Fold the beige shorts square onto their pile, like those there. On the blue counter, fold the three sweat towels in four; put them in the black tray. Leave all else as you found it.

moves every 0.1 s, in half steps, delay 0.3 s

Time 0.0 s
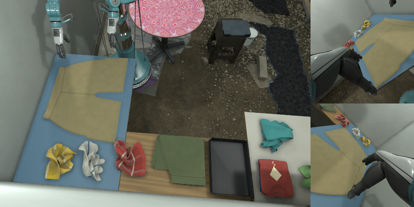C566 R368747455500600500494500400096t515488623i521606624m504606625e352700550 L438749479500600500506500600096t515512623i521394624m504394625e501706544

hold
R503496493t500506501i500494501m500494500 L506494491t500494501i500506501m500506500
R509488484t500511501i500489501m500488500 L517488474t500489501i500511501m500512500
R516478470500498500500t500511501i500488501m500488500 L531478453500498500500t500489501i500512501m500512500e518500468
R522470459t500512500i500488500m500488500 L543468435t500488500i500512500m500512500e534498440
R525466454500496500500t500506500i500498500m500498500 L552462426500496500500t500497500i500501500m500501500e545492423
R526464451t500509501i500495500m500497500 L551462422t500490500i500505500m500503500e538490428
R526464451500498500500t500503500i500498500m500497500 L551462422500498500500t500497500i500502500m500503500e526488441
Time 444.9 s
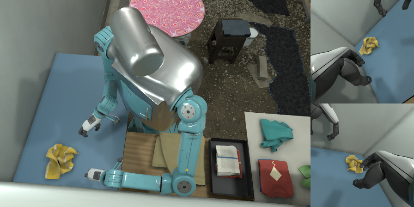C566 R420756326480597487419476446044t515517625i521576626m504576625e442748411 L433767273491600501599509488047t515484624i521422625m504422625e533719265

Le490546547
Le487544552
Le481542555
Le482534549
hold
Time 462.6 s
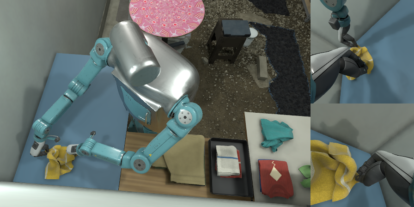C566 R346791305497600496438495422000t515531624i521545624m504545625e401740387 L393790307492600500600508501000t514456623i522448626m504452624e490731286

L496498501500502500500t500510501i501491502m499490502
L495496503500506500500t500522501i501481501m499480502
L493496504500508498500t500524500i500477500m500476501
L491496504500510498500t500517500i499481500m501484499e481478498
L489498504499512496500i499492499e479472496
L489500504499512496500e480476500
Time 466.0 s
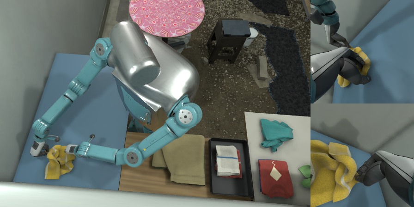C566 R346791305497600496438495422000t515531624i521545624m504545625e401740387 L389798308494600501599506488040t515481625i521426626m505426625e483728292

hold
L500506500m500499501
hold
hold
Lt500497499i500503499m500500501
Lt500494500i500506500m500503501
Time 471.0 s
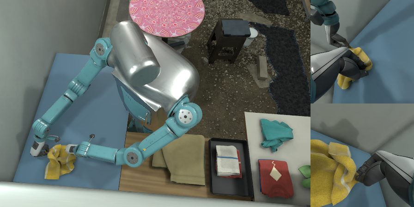C566 R346791305497600496438495422000t515531624i521545624m504545625e401740387 L389798309494600501599506488003t515463625i521447626m504444624e483728292

L507482505501486504500
L511484506499486504500
L511484506498488502500e514504487
L511486506500488502500e509498486
L509488504500492502500e507496486
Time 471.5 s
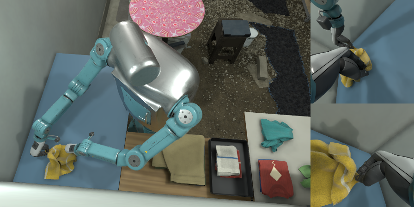C566 R346791305497600496438495422000t515531624i521545624m504545625e401740387 L391793309493600500600507496003t515463625i521447626m504444624e487729288

L507492503500494502500e504496489
L502496502e501496494
hold
R500500500 L500500502
hold
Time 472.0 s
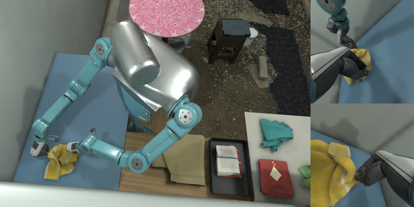C566 R346791305497600496438495422000t515531624i521545624m504545625e401740387 L393790310490600500599510505003t515463625i521447626m504444624e488728285

hold
hold
R499488506497502503500 L500492500500498502500
R497476517495502503500 L500482500499496504500
R495464532493502506500 L500472502499496506500
R494458546493504506500 L501466504499496506500
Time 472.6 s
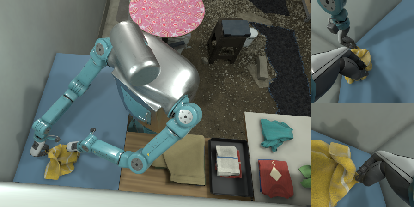C566 R346790305496600495437494422000t515531624i521545624m504545625e401740388 L393789310490600500599510505003t515463625i521447626m504444624e488728285

R497456554491504506500 L501464504499494506500
R500460557491504506500 L499464506499494506500
R500464559493504506500 L500468508499494506500
R503466561493504506500 L499468506499494506500
R505470562491504508500 L501472506499494506500
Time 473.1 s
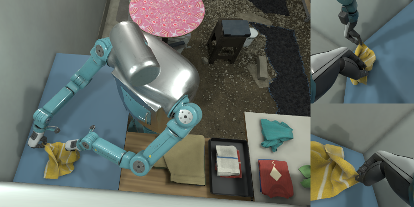C566 R345779318490599488435484425000t515531624i521546624m504545625e401743403 L393780311484599498598516510003t514463625i521447626m504444624e490728283

R506474564491504508500 L499474506499494506500
R504476565493504508500 L500474508497492507500e500498498
R504478567493504508500 L500474508498492509500
R506480566493504506500 L500478508500494508500m501508496
R506482566493504506500 L499480506499494506500
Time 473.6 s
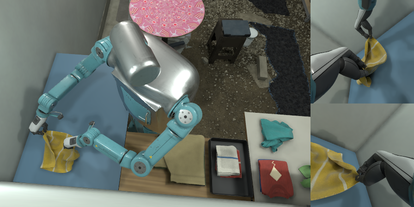C566 R346772333483597482434475429000t515531624i521546624m504545625e404744422 L393773313479598496596522515003t514463625i521447626m504444624e491729282

R506482566493502506500 L500480508499494504500
R506484568493502506500 L498480509499494504500
R506484568493504506500 L498480509499494506500
R506486564495504505500 L498480509499494506500
R505490554497502505500 L500484508499496504500
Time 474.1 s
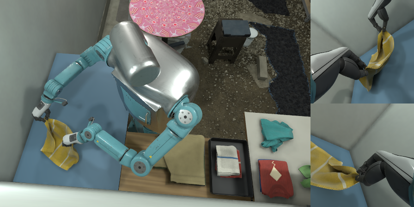C566 R347767350477594476434467433000t515532624i521546624m504545625e411740440 L392767315473596494594527521003t514463625i521447627m505444624e490729283

R502492540 L499488506498498502500
R500496520498500502500
hold
R500502500
hold
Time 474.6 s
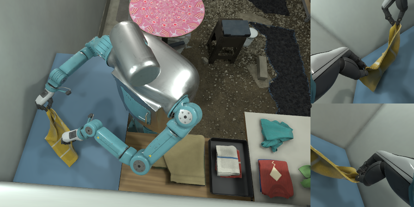C566 R348764362473593473434462435000t515532624i521546624m504545625e417736451 L392764317470595492592531523003t514463625i521447627m505444624e490730284

hold
R502498500 L500498500
R502488500e502490500 L500488500e510506516
R500474500e503478497 L500472500e517506531
R500460502e503466497 L502460502e519496539
R500450502e500460500 L502450502498498502500e516486537
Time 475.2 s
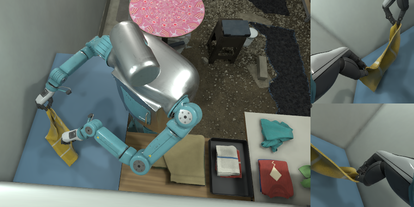C566 R348763362473593473434462435000t515532624i521546624m504545625e417735451 L392763316470595492592531523003t514463625i521447627m505444624e490730286

R500446500e498456500 L500446500e511478534
R500448498e498458500 L500450500e509474531
R500454500e500460500 L500456500e508470527
R500460500e502460500 L500458500e507468523
R500462500e502460500 L500460498500500500500e507466523
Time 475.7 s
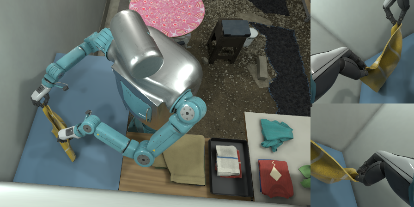C566 R349749362473592473434462435000t515532624i521546624m504545625e417725451 L392749317470595492592532524003t514463625i521447627m505444624e494726295

R500458500e502460500 L500460500e507466523
R500456500e502460500 L500458500e505466523
R500460500e502460500 L500460500e505468525
R500462500e502460500 L500462500e506468527
R500464500e502460498 L500466500e506468529
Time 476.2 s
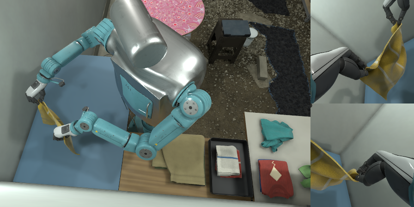C566 R349739362473592473434462435000t515532624i521546624m504545625e417714451 L392739316470595492592531524003t514463625i521447627m505444624e496717301

R500472500e505464497 L500474500e509472531
Re503480497 L500486500e506488527
Le502500518
L500502500
L500498498500500500500
